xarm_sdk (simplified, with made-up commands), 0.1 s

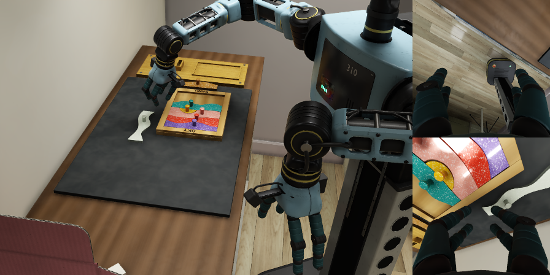R 436 -485 91, 11 -23 -97, 89 45 -1, 32, tips 19 -24 131, 19 24 131, -19 24 131, -19 -24 132. L 416 318 265, 0 0 -100, 0 -100 0, 112, tips 19 66 131, 19 -66 131, -19 -66 131, -19 66 131. Base. Camera 747 773 858, -29 -76 -58, -94 34 2
right.set_servo_cartesian([436.4, -485.0, 91.5, -179.6, 14.7, 116.6])
right.set_gripper_position(243)
right.move_thumb(18.6, -24.0, 130.9)
right.move_index(18.6, 24.1, 131.2)
right.move_middle(-18.6, 23.9, 131.0)
right.move_ring(-18.6, -23.7, 131.5)
left.set_servo_cartesian([416.0, 317.7, 264.5, 180.0, 0.0, 0.0])
left.set_gripper_position(850)
left.move_thumb(18.6, 66.1, 131.0)
left.move_index(18.6, -66.1, 131.0)
left.move_middle(-18.6, -66.1, 131.0)
left.move_ring(-18.6, 66.1, 131.0)
base.move(0.0, 0.0, 0.0)

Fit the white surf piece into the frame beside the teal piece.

right.set_servo_cartesian([490.6, -475.0, 89.4, -179.9, 8.5, 141.6])
right.set_gripper_position(246)
right.move_thumb(18.2, -24.8, 130.8)
right.move_index(18.6, 24.2, 131.2)
right.move_middle(-18.6, 24.0, 131.0)
right.move_ring(-18.6, -23.8, 131.5)
left.set_servo_cartesian([416.2, 317.7, 264.3, 180.0, 0.1, 0.1])
base.move(-0.1, -0.1, 0.0)
